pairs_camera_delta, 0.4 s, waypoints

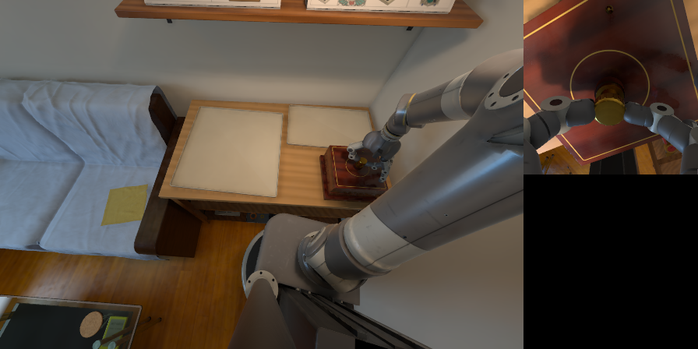R 418 -50 727, 0 45 89, 84 49 -25, 24, tips 0 -26 157, 30 95 176, 0 21 159, -30 95 176. Base. Camera 788, 0 -45 -89

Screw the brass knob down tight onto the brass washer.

position x=+0 y=-2 z=+1 rotation rx=-0.1 ry=+21.1 rz=+40.9 grip=-15 thumb thumb_x=+0 thumb_y=+12 thumb_z=-6 index index_x=+0 index_y=+0 index_z=+0 middle middle_x=+0 middle_y=-19 middle_z=-10 ring ring_x=+0 ring_y=+0 ring_z=+0 | base forward=+0 left=+0 turn_left=+0.0
